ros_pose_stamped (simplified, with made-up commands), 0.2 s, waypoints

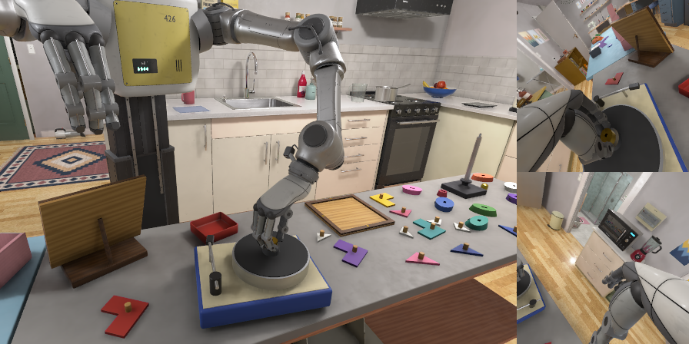R 608 -321 423, 0 0 -100, 100 0 0, 104, tips 9 -10 133, 25 112 135, 7 113 135, -11 113 131. L 652 -20 123, 0 0 -100, 6 100 0, 22, tips 15 -27 134, 25 -66 136, 7 -64 136, -11 -63 131. Camera 1049 -419 504, -69 62 -37, 66 75 3
right_pose: {position: {x: 0.6081, y: -0.3211, z: 0.4232}, orientation: {x: -0.708, y: -0.707, z: 0.000, w: 0.000}}
right_gripper: {position: 0.1037}
right_thumb: {thumb_x: 0.0088, thumb_y: -0.0099, thumb_z: 0.1331}
right_index: {index_x: 0.0249, index_y: 0.1122, index_z: 0.1349}
right_middle: {middle_x: 0.0065, middle_y: 0.1127, middle_z: 0.1353}
right_ring: {ring_x: -0.0114, ring_y: 0.1131, ring_z: 0.1313}
left_pose: {position: {x: 0.6517, y: -0.0201, z: 0.1233}, orientation: {x: -0.029, y: -1.000, z: -0.002, w: 0.002}}
left_gripper: {position: 0.0217}
left_thumb: {thumb_x: 0.0147, thumb_y: -0.0271, thumb_z: 0.1344}
left_index: {index_x: 0.0247, index_y: -0.0661, index_z: 0.1356}
left_middle: {middle_x: 0.0066, middle_y: -0.0639, middle_z: 0.1362}
left_ring: {ring_x: -0.0111, ring_y: -0.0626, ring_z: 0.1315}

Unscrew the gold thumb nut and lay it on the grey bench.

right_pose: {position: {x: 0.6081, y: -0.3204, z: 0.4234}, orientation: {x: -0.708, y: -0.707, z: 0.000, w: 0.000}}
left_pose: {position: {x: 0.6520, y: -0.0193, z: 0.1229}, orientation: {x: 0.201, y: -0.980, z: 0.000, w: -0.002}}
left_gripper: {position: 0.0048}
left_thumb: {thumb_x: 0.0167, thumb_y: -0.0461, thumb_z: 0.1294}
left_index: {index_x: 0.0237, index_y: -0.0601, index_z: 0.1326}
left_middle: {middle_x: 0.0066, middle_y: -0.0609, middle_z: 0.1331}
left_ring: {ring_x: -0.0111, ring_y: -0.0620, ring_z: 0.1314}
